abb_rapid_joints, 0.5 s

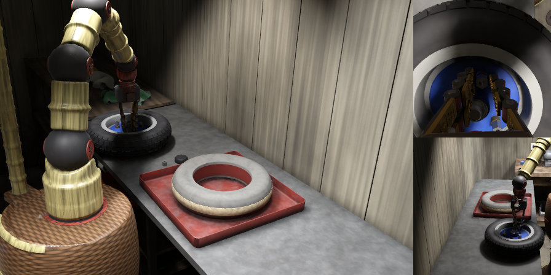R joints -32 18 30 84 0 48 148, 538 323 107, 0 0 -100, -90 43 1, 25. Torso joints 250. Base. Camera -600 -960 849, 72 55 -42, 62 -78 3
MoveAbsJ [-32.2,17.5,30.2,84.4,0.4,47.7,147.6], vmax, fine, tool0;
g_MoveTo 25.3;
Set_torso [250.3];
Set_base [0.0,0.0,0.0];

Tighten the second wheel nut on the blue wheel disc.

MoveAbsJ [-32.4,17.3,30.2,84.5,-0.1,47.6,98.7], vmax, fine, tool0;
